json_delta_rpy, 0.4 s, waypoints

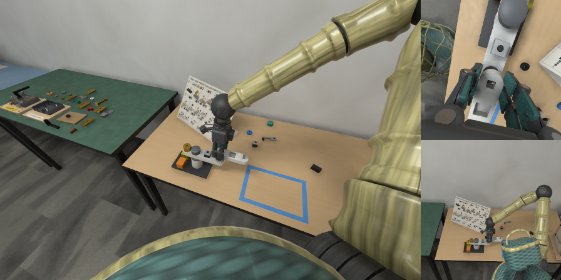R 556 -189 170, 1 1 -100, 81 -59 0, 41. Base. Head -16 45. Camera 129 -24 698, 68 -19 -71, -27 -96 0

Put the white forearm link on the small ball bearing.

{"arm": {"position": {"x": -0.3, "y": 0.3, "z": -10.0}, "grip": 0.29}, "head": {"pan": 0.1, "tilt": 0.0}}
